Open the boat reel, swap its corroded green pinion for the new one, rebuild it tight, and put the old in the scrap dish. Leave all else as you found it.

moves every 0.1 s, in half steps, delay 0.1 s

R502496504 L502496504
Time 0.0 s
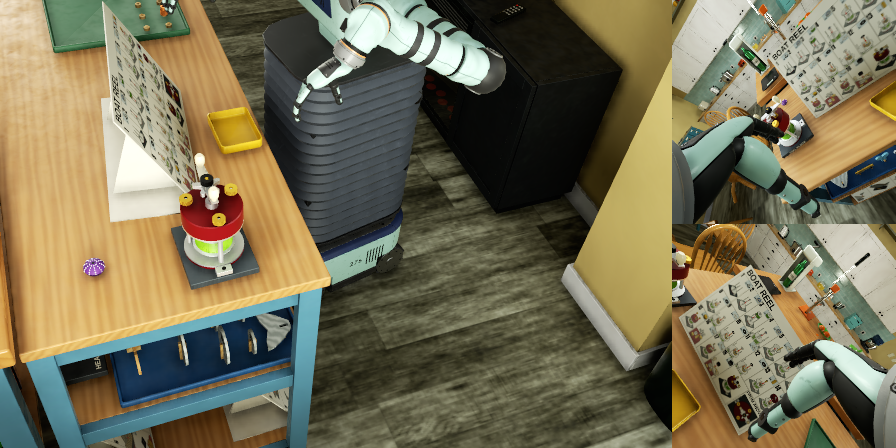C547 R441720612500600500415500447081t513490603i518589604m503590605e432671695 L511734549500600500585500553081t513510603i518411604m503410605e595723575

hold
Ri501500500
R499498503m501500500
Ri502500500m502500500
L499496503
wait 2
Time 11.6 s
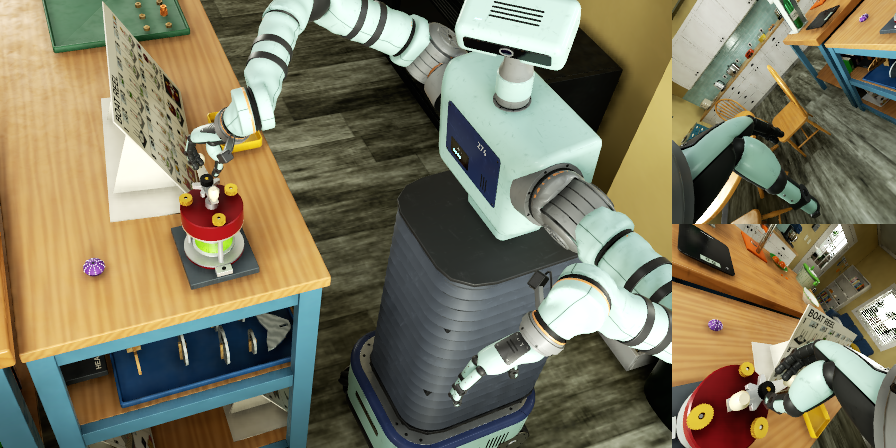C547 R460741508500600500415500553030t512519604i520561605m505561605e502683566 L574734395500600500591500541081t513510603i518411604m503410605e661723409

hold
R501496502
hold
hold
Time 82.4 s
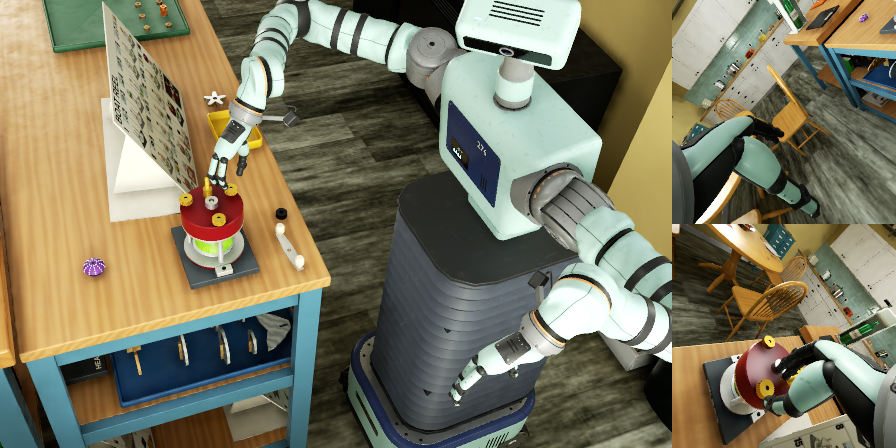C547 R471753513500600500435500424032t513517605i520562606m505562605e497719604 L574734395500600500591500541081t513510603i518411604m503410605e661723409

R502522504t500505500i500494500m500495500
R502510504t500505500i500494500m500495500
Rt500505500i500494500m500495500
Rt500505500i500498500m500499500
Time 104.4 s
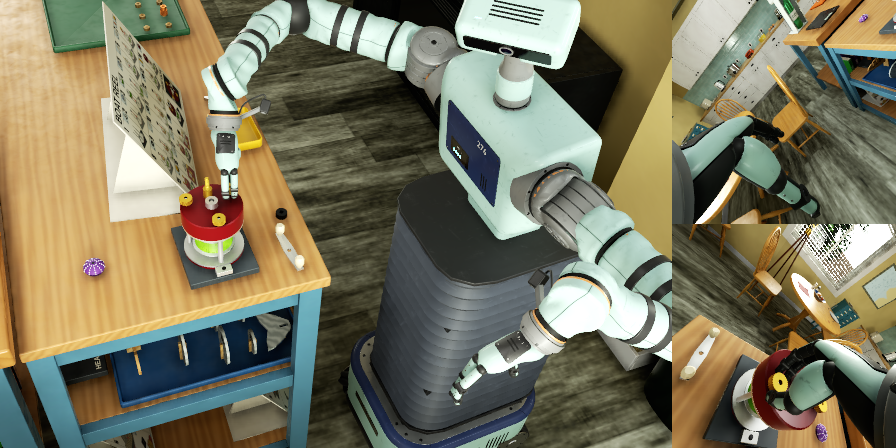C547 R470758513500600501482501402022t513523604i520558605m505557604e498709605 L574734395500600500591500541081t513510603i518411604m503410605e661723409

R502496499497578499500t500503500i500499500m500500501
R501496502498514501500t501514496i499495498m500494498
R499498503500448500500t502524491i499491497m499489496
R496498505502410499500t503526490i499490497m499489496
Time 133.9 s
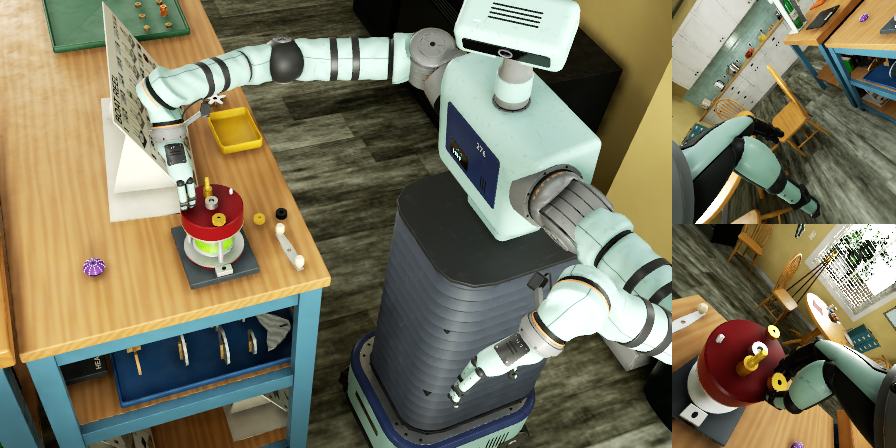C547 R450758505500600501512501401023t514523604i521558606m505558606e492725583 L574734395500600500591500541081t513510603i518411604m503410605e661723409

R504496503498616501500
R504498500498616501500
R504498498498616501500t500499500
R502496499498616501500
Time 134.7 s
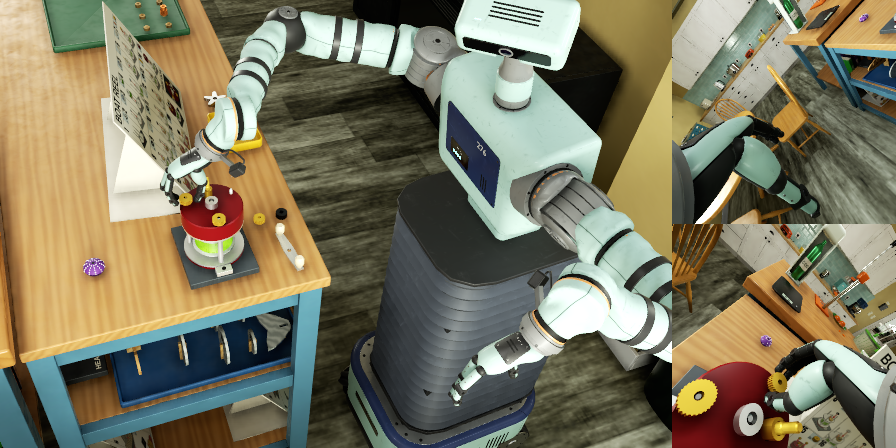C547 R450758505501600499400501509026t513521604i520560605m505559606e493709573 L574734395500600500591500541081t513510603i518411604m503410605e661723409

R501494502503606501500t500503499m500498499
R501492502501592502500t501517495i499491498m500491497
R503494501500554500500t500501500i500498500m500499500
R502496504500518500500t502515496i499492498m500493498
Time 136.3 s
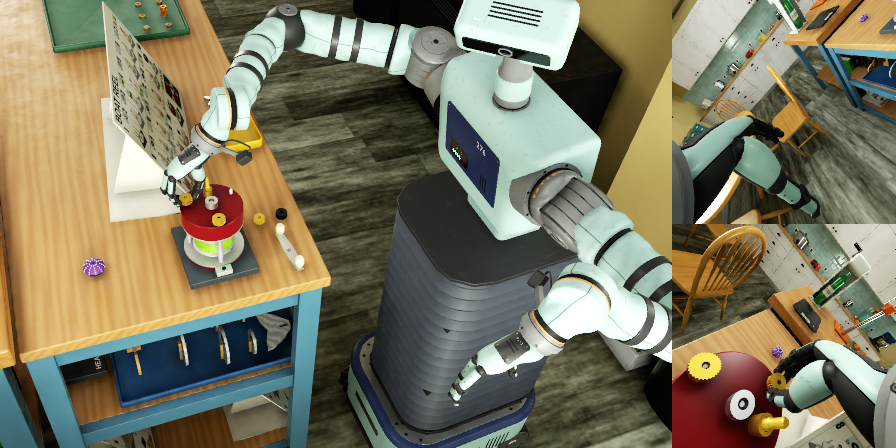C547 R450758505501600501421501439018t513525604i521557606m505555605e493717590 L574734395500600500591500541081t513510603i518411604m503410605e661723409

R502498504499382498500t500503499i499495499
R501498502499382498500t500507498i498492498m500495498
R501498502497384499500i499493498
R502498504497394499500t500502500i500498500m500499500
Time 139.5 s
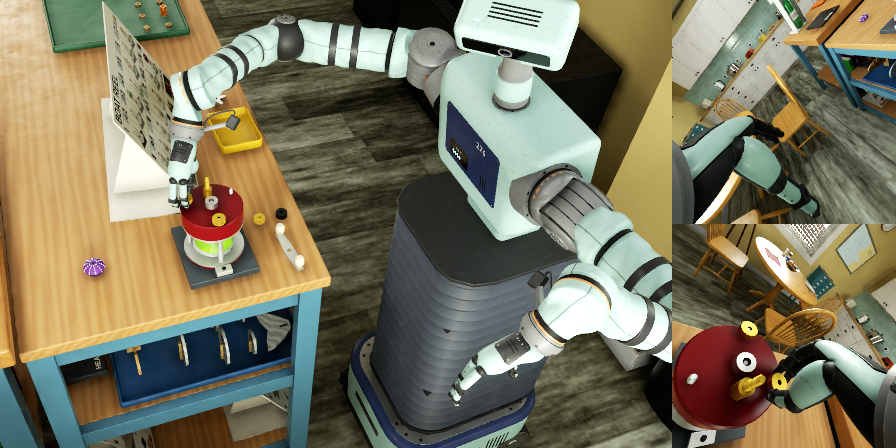C547 R450757505500600501497501400018t513525604i520556606m505555605e492723582 L574734395500600500591500541081t513510603i518411604m503410605e661723409

R503498501497414499500t501500500i500500499m500500499
R504498503498486501500t501499500i500501500m500501500
R503496505502558499500t500499500i500502500m500502500
R504496507502596499500t500499499i500503500m500503500
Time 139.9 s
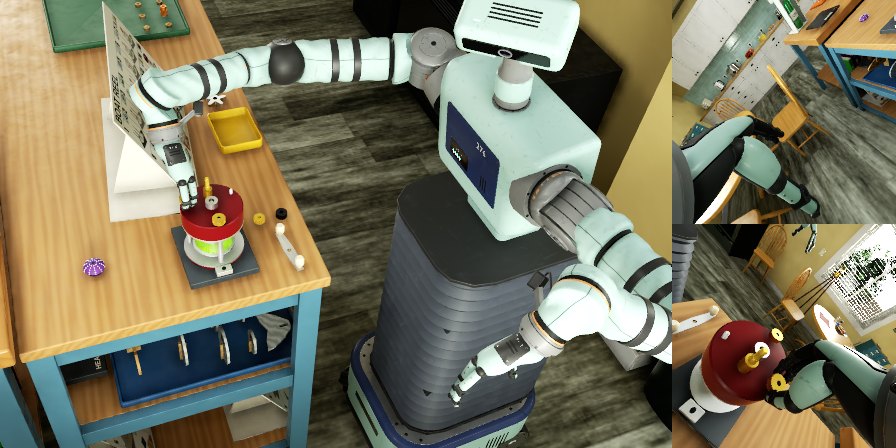C547 R450757505500600500530500405021t513523605i521557606m505556605e492724578 L574735395500600501591500541081t513510603i518411604m503410605e661723409

R505498504500612500500t500498500i500503500m500503500e505472583
R504498503498618501500
R504498500498618501500i499502500m500501500
R504498498498616501500t500498500i499500500m500499500
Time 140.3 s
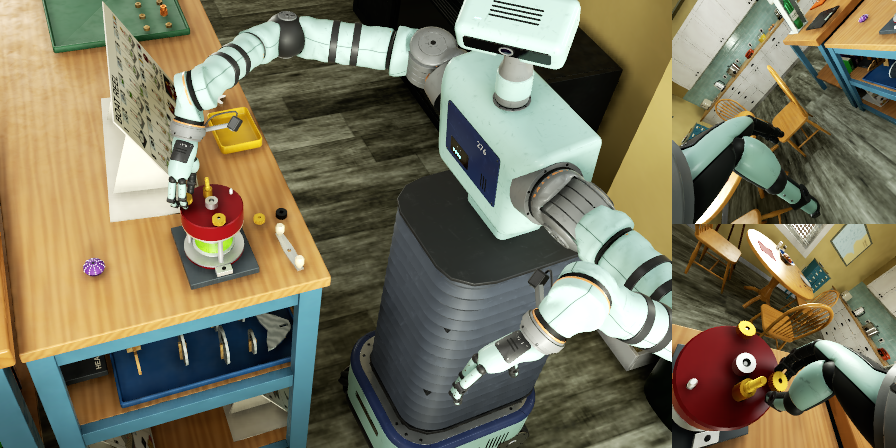C547 R450758505501600501448502414026t513522604i521560606m505560605e493715591 L574734395500600500591500541081t513510603i518411604m503410605e661723409

R504496498498616501500m500499500
R502496499498618501500i500499500
R500496500501618502500i500499500
R500496500503616501500
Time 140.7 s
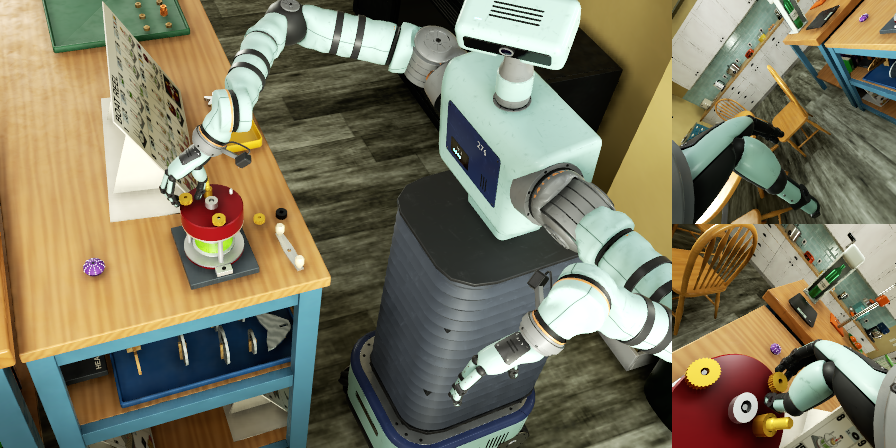C547 R450758505501600499403501476027t513520604i520560606m505559605e493708583 L574734395500600500591500541081t513510603i518411604m503410605e661723409

R503494501501616502500t500502500i500496500m501498500
R503494501501608502500i500497500m501499500
R503496501503590501500t501511497i499493498m500495498
R503496501502552499500t500503500i500497500m500497500
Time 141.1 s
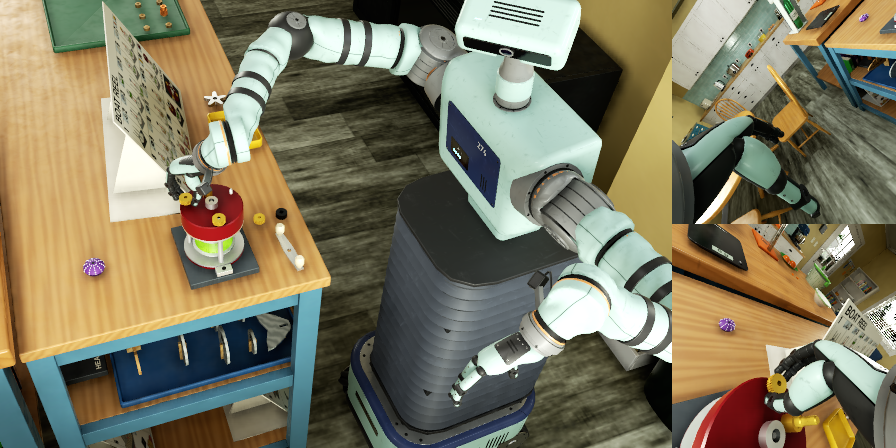C547 R450758504500600499419500558024t513521604i520557606m506558605e496702561 L574734395500600500591500541081t513510603i518411604m503410605e661723409

R504496503500518500500t501508498i500495499m500496499
Rt502517495i499490497m500491497
R502496504t503521493i498488496m499489496
Rt502522492i498488496m499490496
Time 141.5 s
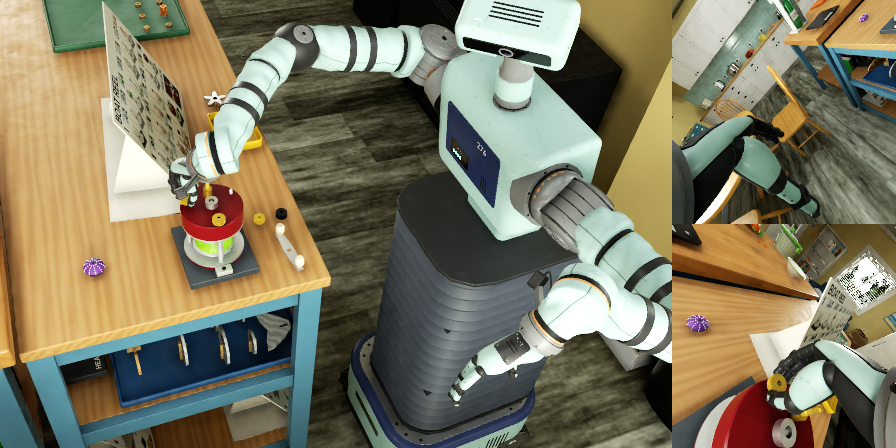C547 R450757504500600500435500576018t513525604i520555605m506555605e499702553 L574734395500600500591500541081t513510603i518411604m503410605e661723409

Rt502520493i498490497
R504496503500494500500t502514496i499492498m500494498
R503496505500460500500t502512496i499493498m500495498
R503498505500424500500t501510497i499493498m500496498
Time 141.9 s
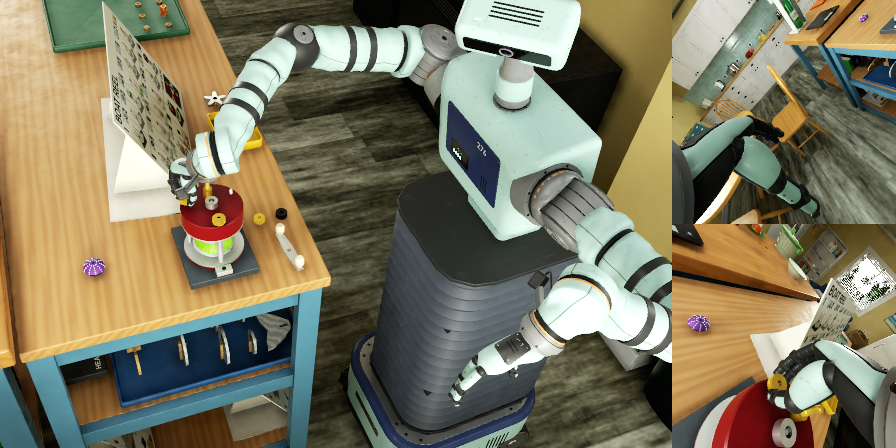C547 R450757504500600500430500571017t513526604i520555605m505555605e497702557 L574734395500600500591500541081t513510603i518411604m503410605e661723409

R503498505499400498500t500509497i499494498
R503498505499388498500
R503498505497384499500t499513496i498491497m500494498e486532599
R504496503497382499500t500519493i498488496m500491497
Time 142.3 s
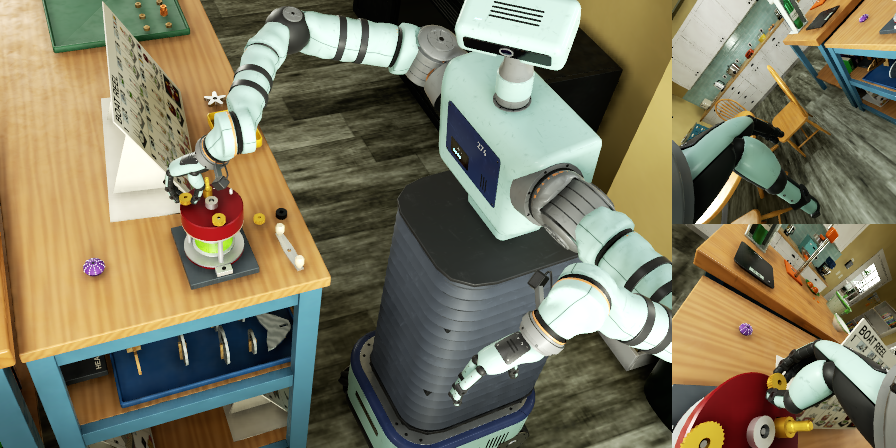C547 R450758505501600500400501502017t514526604i520555605m505555604e493707579 L574734395500600500591500541081t513510603i518411604m503410605e661723409

R504496503500382500500t500521492i498486496m500489496
R503496505500382500500t501521491i498486495m500488495
R501496506497384499500
R500496504497384499500t501518493i498487496m500489496
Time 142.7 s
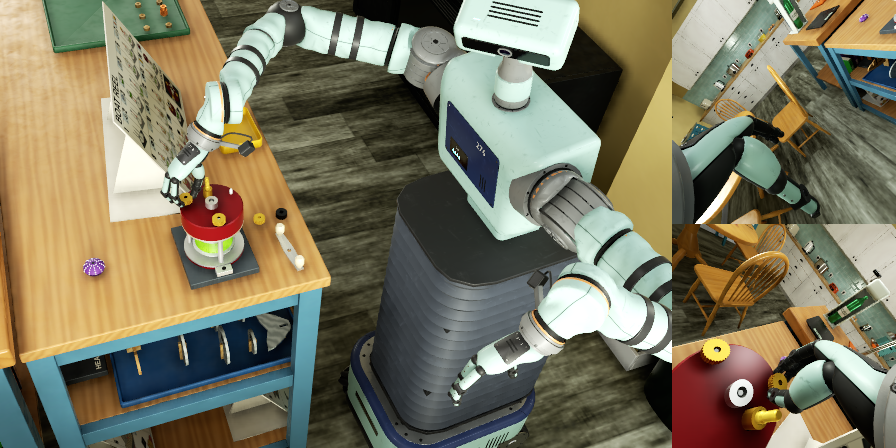C547 R450757505500600502436502423016t513527603i520555605m505556605e493716591 L574734395500600500591500541081t513510603i518411604m503410605e661723409

R500496504497384499500t501516494i498488496m500490496
R501496502499384498500t501512496i498491497m500493497
R501496502499392498500t500504499i499497499m500497499
R504496503497416499500t500500499i500501500m500501500
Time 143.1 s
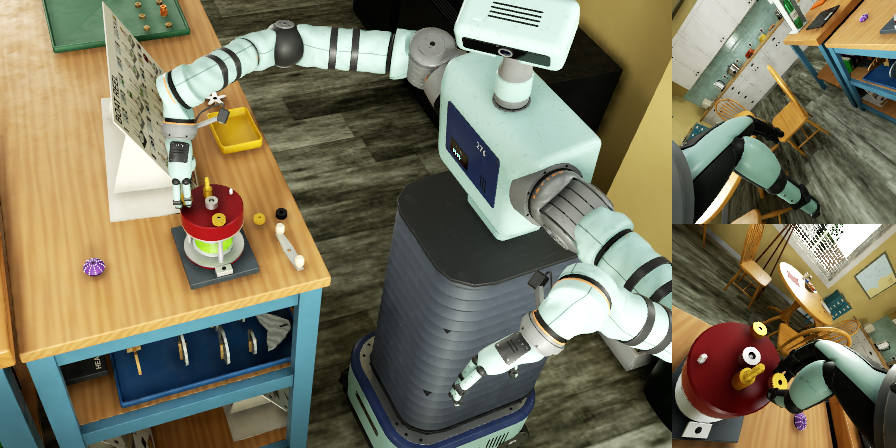C547 R450757505500600501519501402017t513526604i520555605m505556605e492723576 L574734395500600500591500541081t513510603i518411604m503410605e661723409

R504496503498486501500t500499500i500501500e501512477
R503498505503558501500t500499500i500502500m500502500
R504496507503598501500t500499500i500503500m500503500
R503496505501612502500
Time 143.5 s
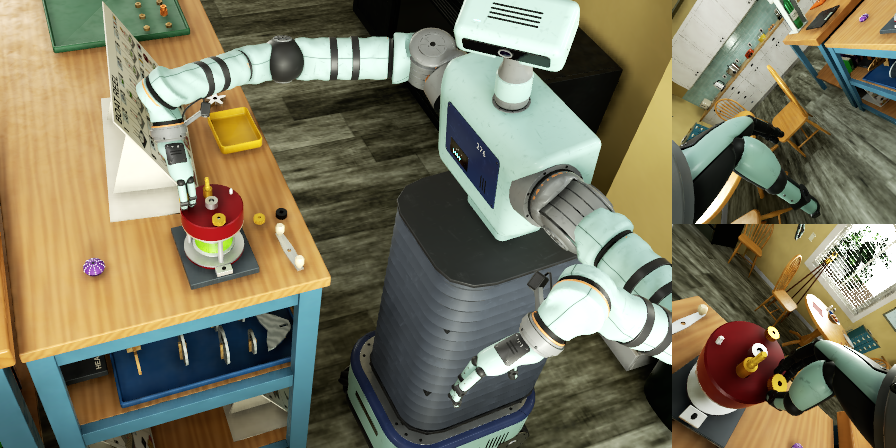C547 R450757505500600501512501401022t513524604i520557605m505558605e492724584 L574734395500600500591500541081t513510603i518411604m503410605e661723409

R504498503498616501500i500502500
R504498498498618501500i500501500
R504498498498616501500
R503498501498616501500t500499500i500499500
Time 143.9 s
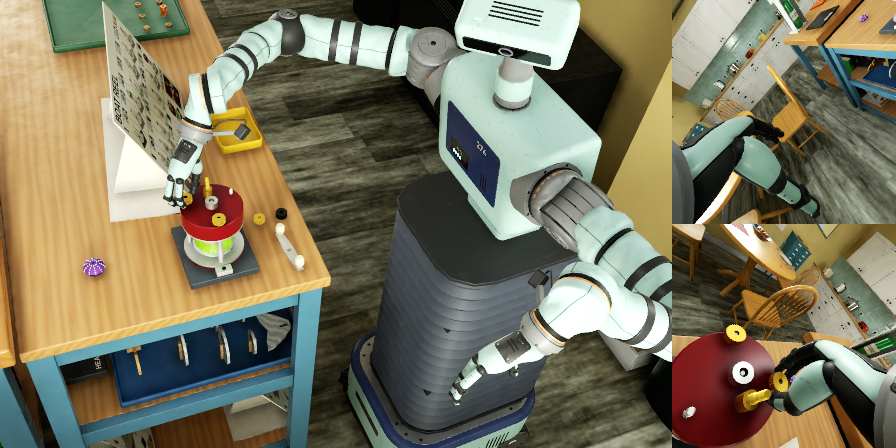C547 R450757505501600501431502428024t513523604i521560605m505560605e493715590 L574734395500600500591500541081t513510603i518411604m503410605e661723409

R501496502498618501500t500498500m500499500
R500496500501618502500t500497501
R502496499501618502500
R503496501501614502500t500500501i499497500m501498501e519460389
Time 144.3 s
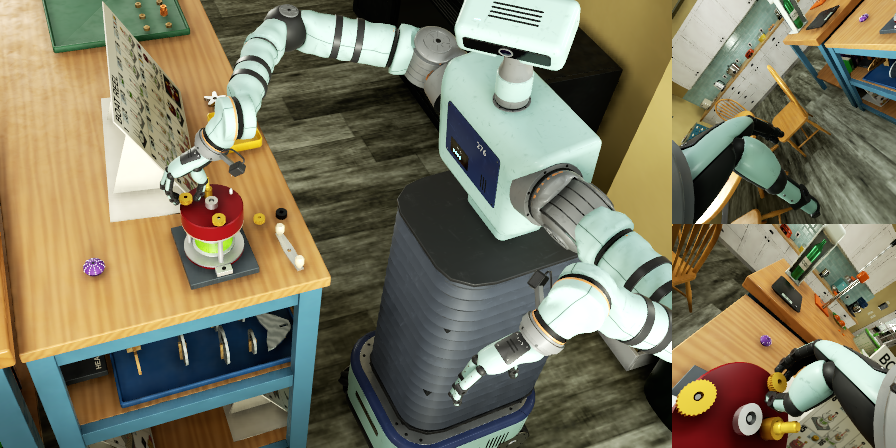C547 R450758505501600500400501509026t513521604i521559605m505559605e493707573 L574734395500600500591500541081t513510603i518411604m503410605e661723409

R501496502503606501500t500504500i499495500m501496500
R501494502502586499500t500502500i500498500m500498500
R504496503500516500500t500508498i500497499m500497499
R505496504500442500500t501517495i499492498m499493497
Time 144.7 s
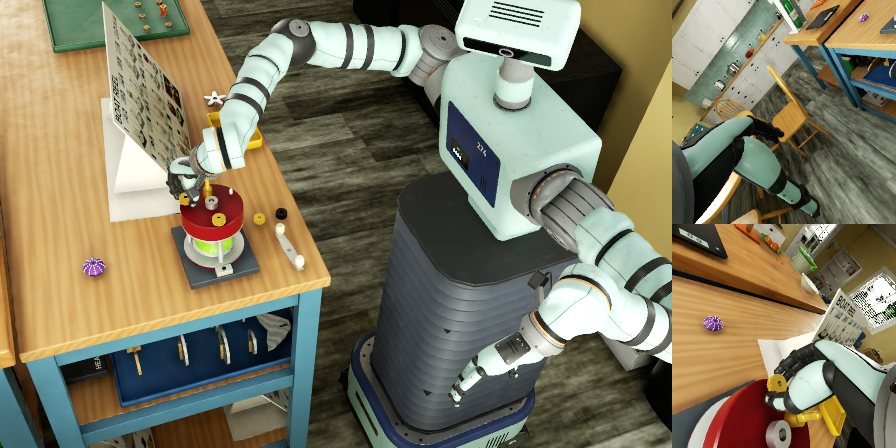C547 R450757504500600500428500569022t513522604i520556605m505557605e497703558 L574734395500600500591500541081t513510603i518411604m503410605e661723409

R504498507499402498500t502523491i498488496m499489495
R503498505499388498500t502522492i498487496
R503496505500384500500t502523490i498486495m500490496
R502496504500382500500
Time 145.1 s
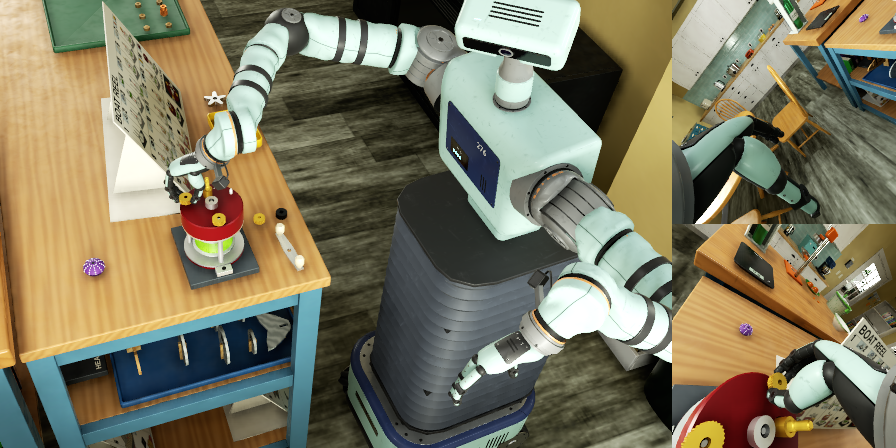C547 R450757504501600500400501502016t514527604i520556605m504554604e493709580 L574734395500600500591500541081t513510603i518411604m503410605e661723409

R502496504499382498500t501522491
R502496504497382499500t500520492
R500496504497382499500t500518493i498487496m500491496
R500496504499384498500t500516494i498489497m500492497
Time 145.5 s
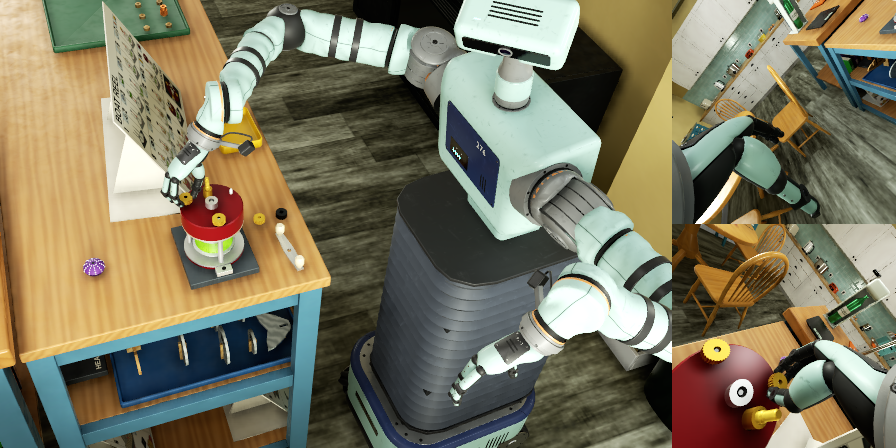C547 R450757505500600501436501423016t514527603i520556605m505555604e493718591 L574734395500600500591500541081t513510603i518411604m503410605e661723409

R501496502499384498500t499514495i498490497m500493497
R501496502497384499500t499510497i498493498m501495498
R501496502497394499500t500504499i500497499m500498499
R503496501497416499500t501500500i501500500m500501500
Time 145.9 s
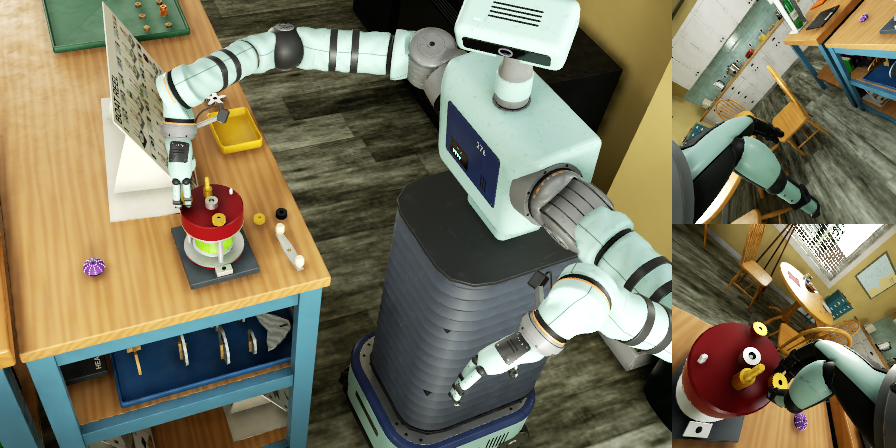C547 R450757505500600501518500402017t513526604i520556605m505555604e492724576 L574734395500600500591500541081t513510603i518411604m503410605e661723409

R504496503500484500500t501499500i500501500
R504496503503558501500t500499500i500502500m500502500
R504496507501598502500t500499499i500503500m500503500e498490600
R505498506499612503500i500502500e503472589
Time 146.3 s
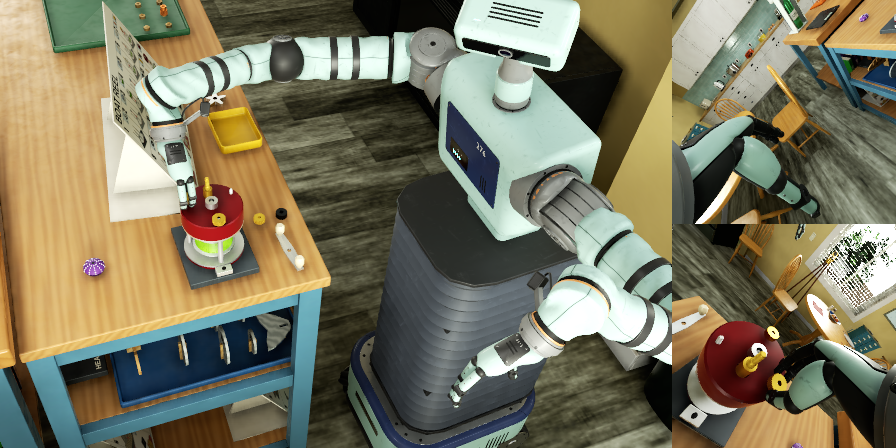C547 R450757505500600501512501401021t513523604i521558605m504557604e492723584 L574734395500600500591500541081t513510603i518411604m503410605e661723409

R505498502498616501500i500500499
R504498498498618501500i500499500
R502498499498616501500m500499500
R502496499498616501500t500499500m500498500
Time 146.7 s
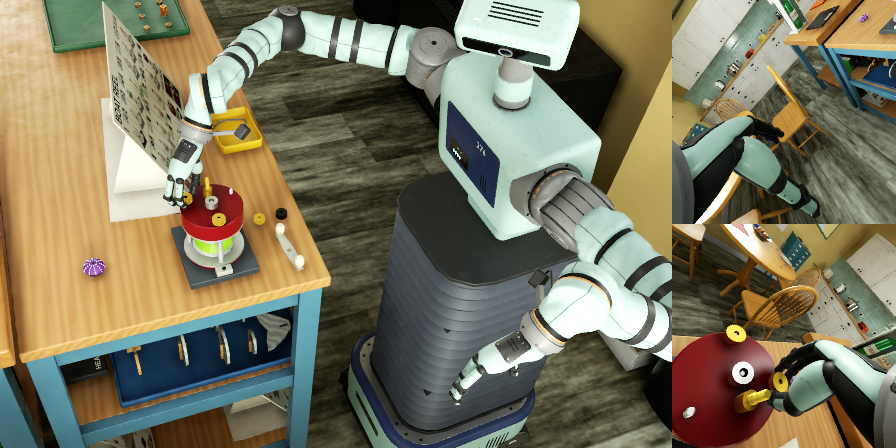C547 R451757505501600501431501428023t514523603i521559605m504559605e493713590 L574734395500600500591500541081t513510603i518411604m503410605e661723409

R503496501498618501500t500497501m501499500
R501496502498618501500
R500496500501618502500
R503496501503616501500t499501501i499497500m500499501
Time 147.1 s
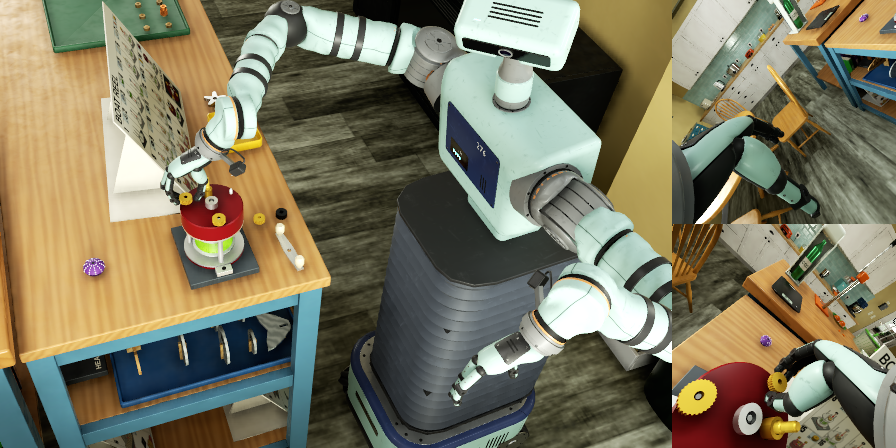C547 R450757505501600499400501509025t514521604i521558605m505558605e494705573 L574734395500600500591500541081t513510603i518411604m503410605e661723409

R503496501503606501500t499504500i499496500m500496500
R503496501503590501500t499502500i499499500m500499500
R503496501500554500500t501511497i499494498m500495498
R504496503t502521493i499490497m500491497
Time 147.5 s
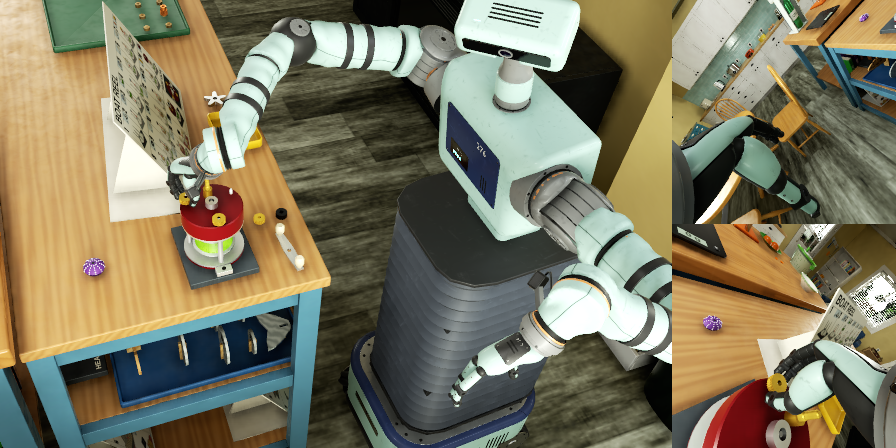C547 R450757504500600500432500573021t512523604i520556605m505556605e498702554 L574734395500600500591500541081t513510603i518411604m503410605e661723409

R503496505500502500500t502522492i499488497m500489496
Ri498489497
R505496504500494500500t502524490i498488496m499488495
R503496505500460500500t502523491i498489496m499489495
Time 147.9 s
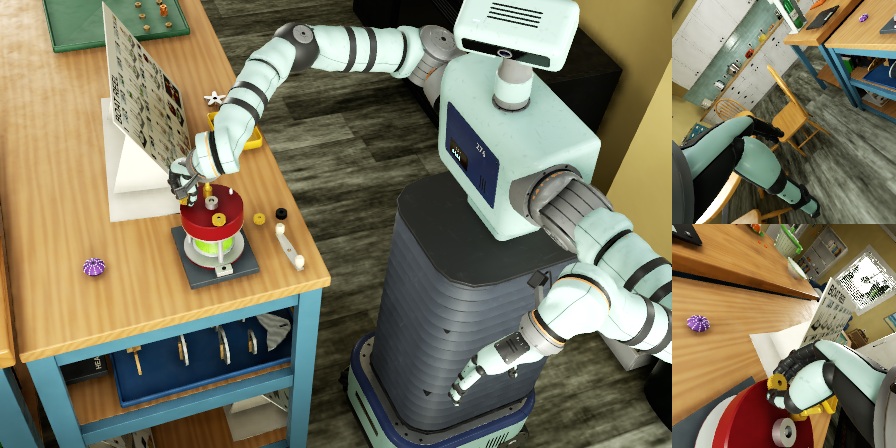C547 R450757504500600500434500575016t513526604i520554605m506555605e498702554 L574734395500600500591500541081t513510603i518411604m503410605e661723409

R503496505500424500500t501520492m499490496
R504496507499400498500t501518493i498491497m500491496
R504496507499386498500t500516495i498492498m500492497
R503496505500382500500t499513496m500493498e488534603
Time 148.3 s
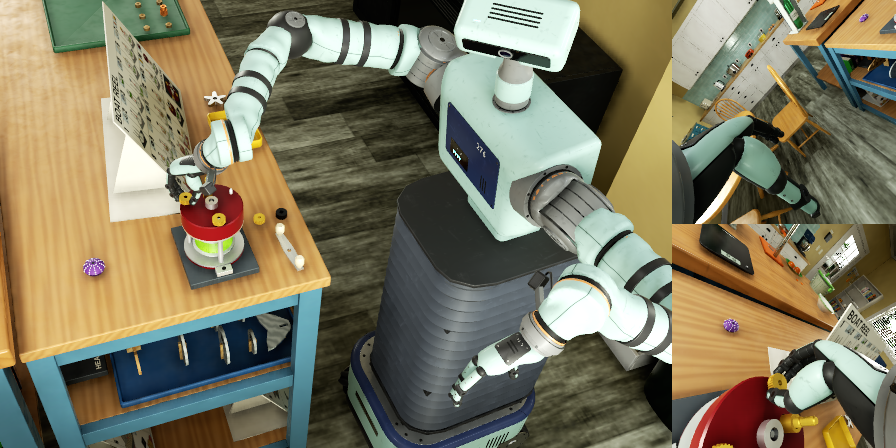C547 R450757504501600500403501525016t514526604i520555605m505555605e494706574 L574734395500600500591500541081t513510603i518411604m503410605e661723409

R503496505500382500500i499492498m500494498
R503498505499382498500t498511497
R503498505497380499500t498509497i499493498
R501496506497380499500t499508498i499493498
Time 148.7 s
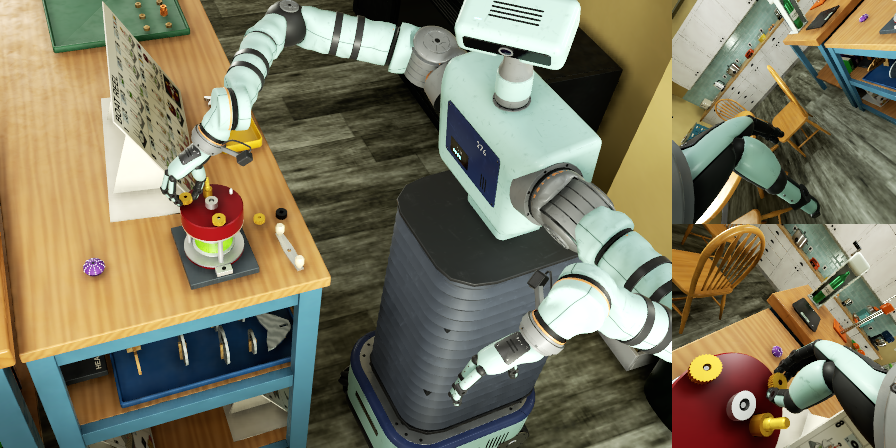C547 R451757505501600501420502440017t513526604i520556605m505556605e493714590 L574734395500600500591500541081t513510603i518411604m503410605e661723409

R500496504498382501500
R500496504498382501500t500510497i499492498
R500496504497384499500t500509497i499494498m500494498
R500496504497392499500t500503499i500498499m500498499
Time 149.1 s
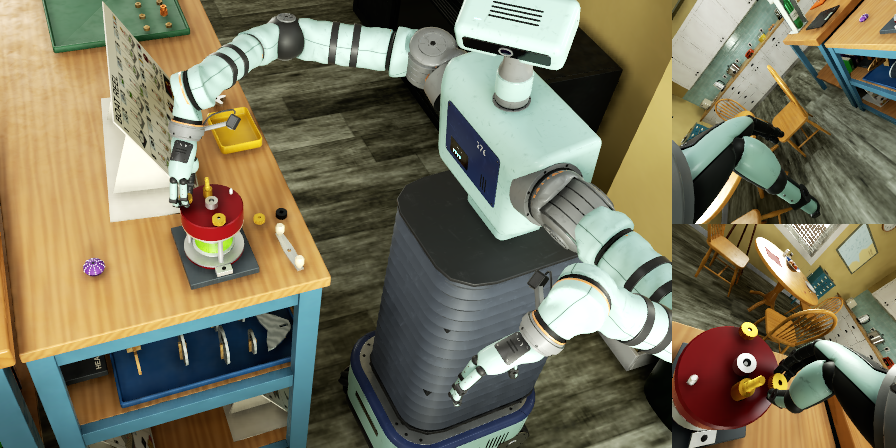C547 R450757505500600502497502400017t513526604i520555605m505556605e492723582 L574734395500600500591500541081t513510603i518411604m503410605e661723409

R502496504497416499500t500499500i500501500m500501500
R504498503500486500500t500499500i500502500m500502500e501510475
R503496505501558502500t500498500i500502500m500502500
R502496508501598502500t500499500i500503500m500503500
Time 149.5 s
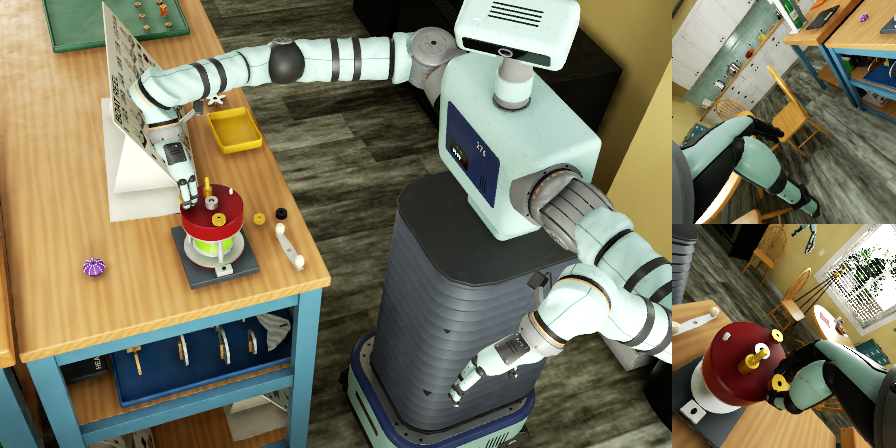C547 R450757505501600501530500405021t513524604i520557605m505558605e492725579 L574735395500600501591500541081t513510603i518411604m503410605e661723409

R503496505500612500500
R504498503498616501500
R504498500498618501500
R504498498498616501500
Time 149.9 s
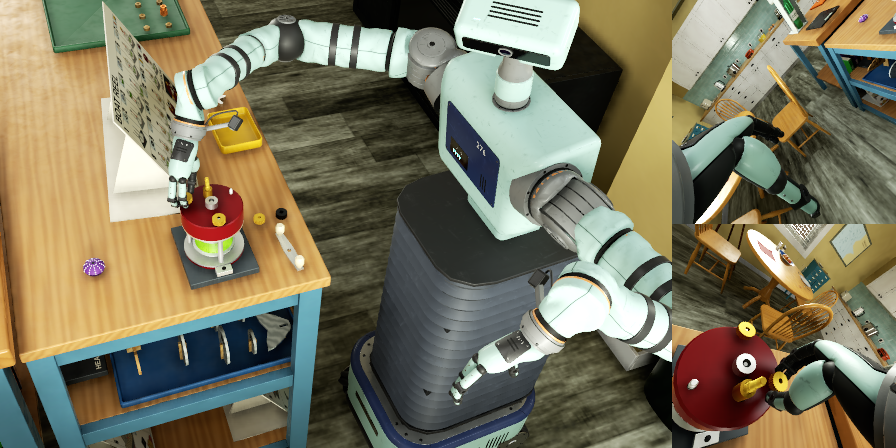C547 R450757505500600501449501414025t513523604i520560605m505560605e493718591 L574734395500600500591500541081t513510603i518411604m503410605e661723409

R502496499498616501500
R501496502498618501500t500499500m500499500
R501496502500618500500t500498500
R502496499500618500500
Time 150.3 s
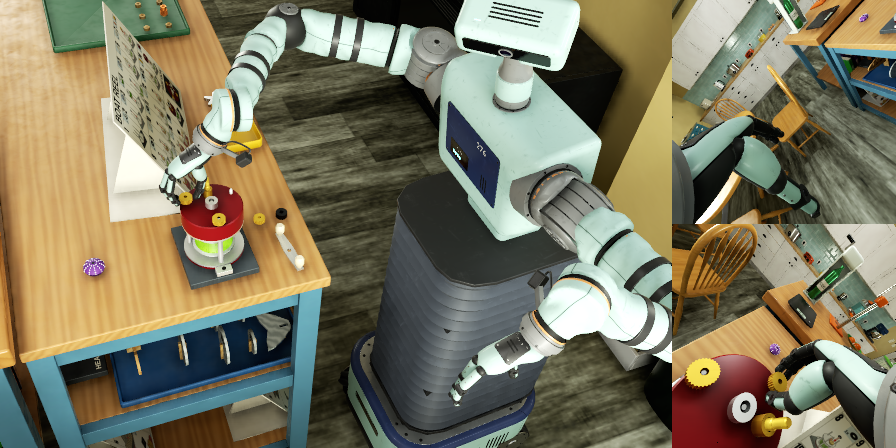C547 R450757505501600500403501476025t513523604i520560605m505560605e493711584 L574734395500600500591500541081t513510603i518411604m503410605e661723409

R502496499503616501500t500502500i500498500m500498500e519464384
R503496501503606501500i500496500m500495500
R503494501501584502500i500496500
R502496504500514500500t500502500i500499500m500499500
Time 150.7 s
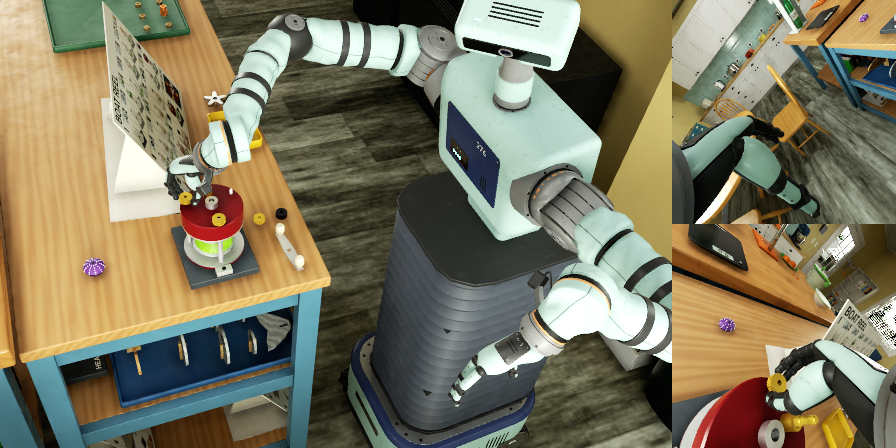C547 R450757504500600500423500564021t513523604i520557605m505557605e497703557 L574734395500600500591500541081t513510603i518411604m503410605e661723409

R503498505501442497500t501512497i499495499m500496498
R504498507499404498500t502522492i498490497m499491496
R503496505498390501500t502525490i498487496m499488495
R502496504500384500500i498486495e489536600
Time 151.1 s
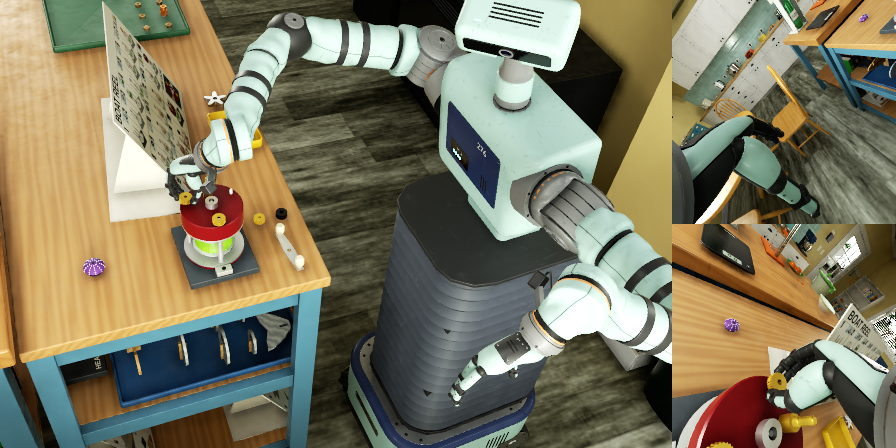C547 R450757505500600500406500535017t514526604i520557605m505555604e494705569 L574734395500600500591500541081t513510603i518411604m503410605e661723409

R502496504500382500500t501524490i498485495m500488495
R502496504499382498500t501523491m501489496
R502496504499382498500t501521492i499487496m501490496
R502496504497382499500t500518493i499489497m501491497
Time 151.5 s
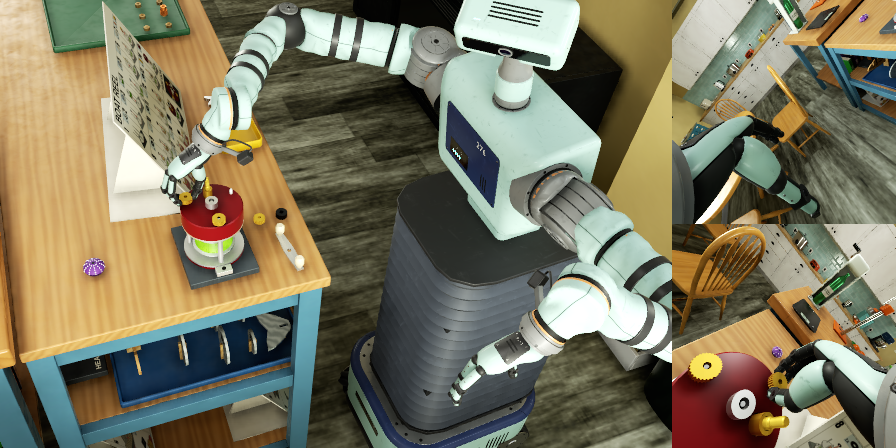C547 R450757505501600501420501439016t513528604i520557605m505555605e493716590 L574734395500600500591500541081t513510603i518411604m503410605e661723409

R502496504497382499500t500514495i499491498m500493498
R501496502499384498500t500510496i498493498m500494498
R501496502499386498500t500507498i499495499m500496499
R503496501497394499500t500503499i500498499m500498499
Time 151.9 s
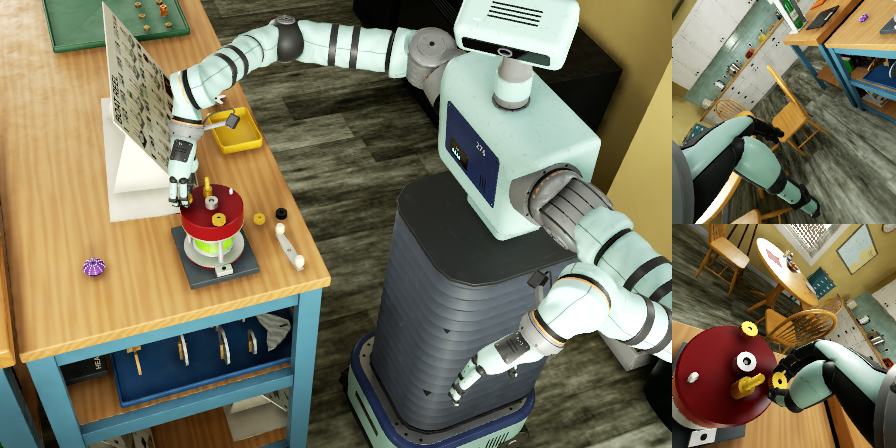C547 R450757505500600501497501400017t512527604i521557605m505556605e492724582 L574734395500600500591500541081t513510603i518411604m503410605e661723409

R504496503497416499500t501500500i501500500m501500500
R504496503500484500500t501500500i500501500m500501500
R505496504501558502500t501499500i500502500m500502500
R505496506501598502500t500499500i500503500m500503500
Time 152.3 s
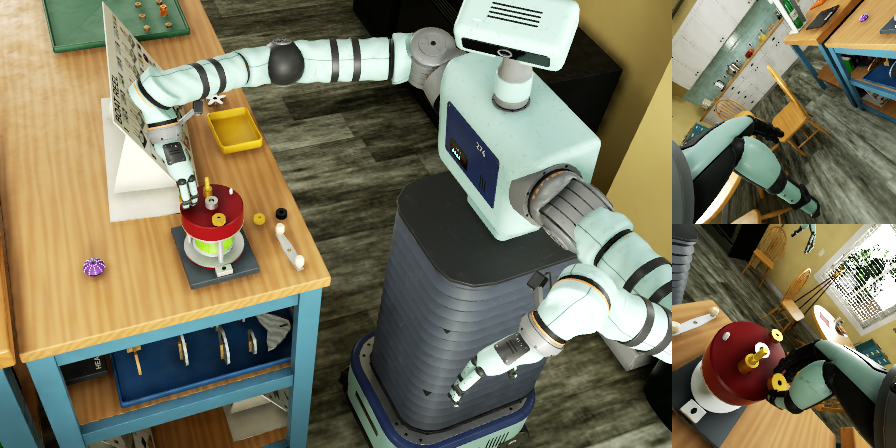C547 R450757505501600500537500407020t512525604i521557605m505557605e492724573 L574735395500600500591500541081t513510603i518411604m503410605e661723409

R505498504501612502500i500503500m500503500e505474583
R504498503500616500500t500499500i500501500
R504498500498618501500i500499500
R504498498498618501500
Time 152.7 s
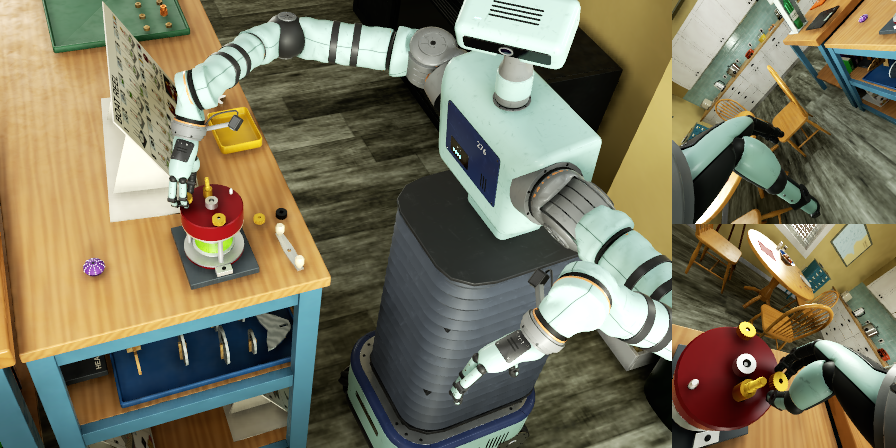C547 R450757505501600502448502414024t512524604i521560605m505560605e493716591 L574734395500600500591500541081t513510603i518411604m503410605e661723409

R502496499498616501500t500498500
R502496499498616501500t500497500i499500500m500499500
R500496500499618503500
R501496502501618502500
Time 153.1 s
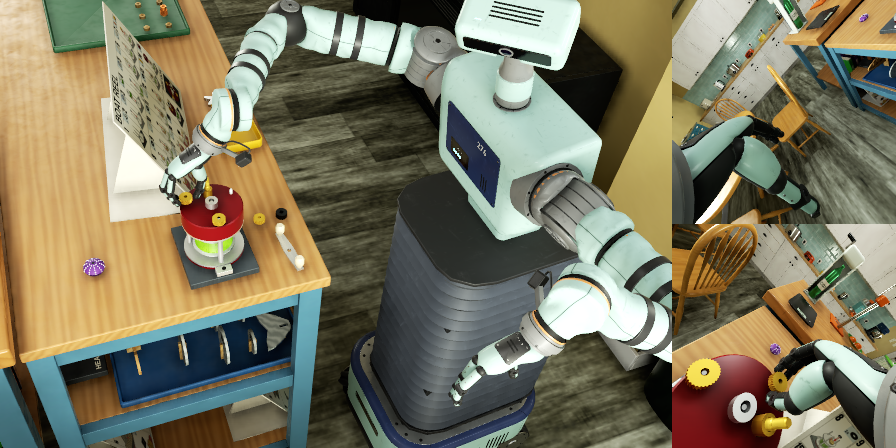C547 R451757505501600499401501487025t512522604i521559605m505560605e493707578 L574734395500600500591500541081t513510603i518411604m503410605e661723409

R503496501503614501500t501502500i499497500m500497500
R503496501503606501500t501502500i500499500m500498500
R501494502501592502500t501511498i499495499m500495498
R503494501500554500500t500502500i500497500m500497500
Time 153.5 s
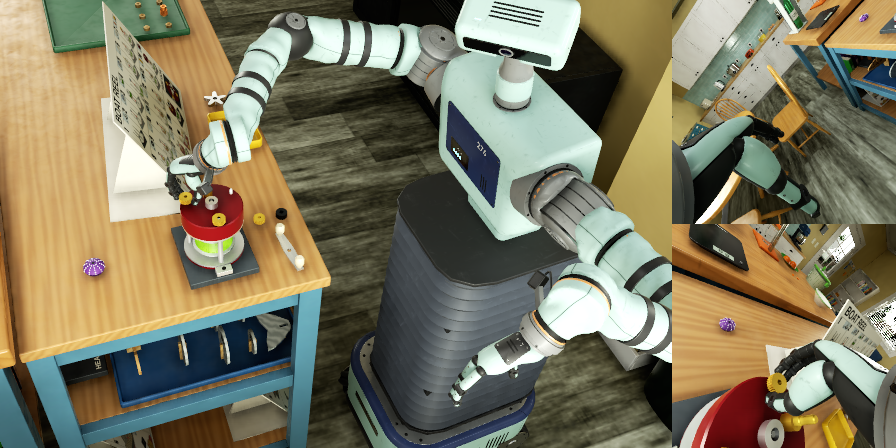C547 R450757504500600500424500565023t513522604i520558605m505558605e498702556 L574734395500600500591500541081t513510603i518411604m503410605e661723409

Rt501508498i499496499m500496499
R501496506500502500500t502517494i499491497m500491497
Rt503521492i499489496m500489495
R502498504500494500500t503519494i499491498m500492497
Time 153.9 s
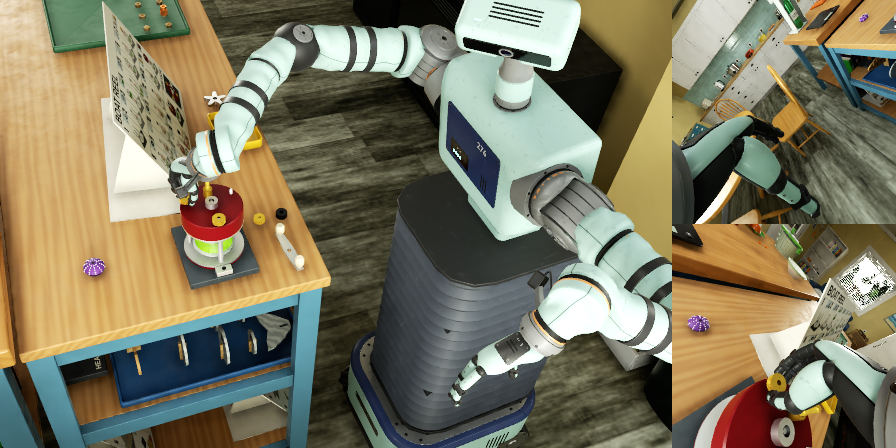C547 R450757504500600500434500576018t512525604i520555605m505555605e498702554 L574734395500600500591500541081t513510603i518411604m503410605e661723409

R502498504500462500500t503521493i499490498m499491497
R503498505500424500500t502520493i498491498
R503498505499400498500i498490497
R502498504499388498500t501517494m500493497
